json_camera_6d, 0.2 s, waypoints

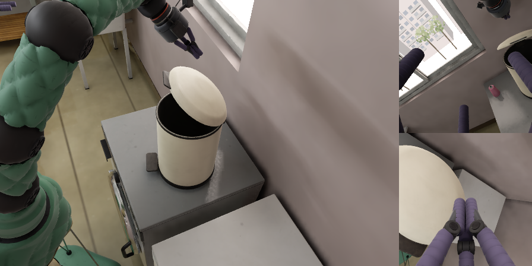R -7 -239 932, 60 51 62, 80 -38 -46, 2. L -476 -352 784, 93 -18 33, 33 82 -48, 102. Camera 1155, 8 -64 -77
{"right": {"position": [-0.007, -0.239, 0.932], "rotation": [-0.003, -0.770, 0.639, 0.801, -0.384, -0.459], "gripper": 0.002}, "left": {"position": [-0.476, -0.352, 0.784], "rotation": [0.185, -0.552, -0.813, 0.326, 0.815, -0.479], "gripper": 0.102}}

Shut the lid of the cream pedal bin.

{"right": {"position": [-0.018, -0.241, 0.930], "rotation": [-0.021, -0.770, 0.638, 0.801, -0.394, -0.450], "gripper": 0.042}, "left": {"position": [-0.476, -0.352, 0.784], "rotation": [0.184, -0.551, -0.814, 0.326, 0.815, -0.478], "gripper": 0.102}}
